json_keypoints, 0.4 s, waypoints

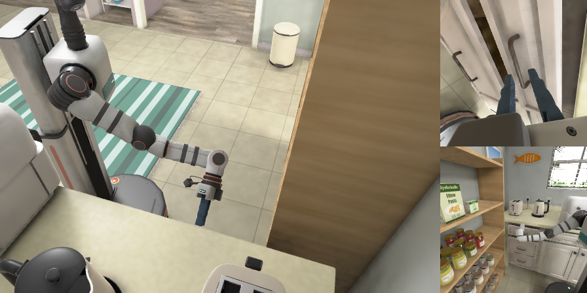R 500 -386 794, -18 -80 -58, -13 -56 82, 26. Camera 581 -949 1699, -4 71 -70, 100 8 3
{"arm": {"points": [521.5, -290.7, 863.5, 503.2, -373.2, 775.2, 497.4, -399.4, 813.0]}}

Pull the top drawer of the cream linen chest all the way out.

{"arm": {"points": [515.4, -324.1, 844.8, 497.4, -406.5, 756.3, 491.5, -432.8, 794.2]}}
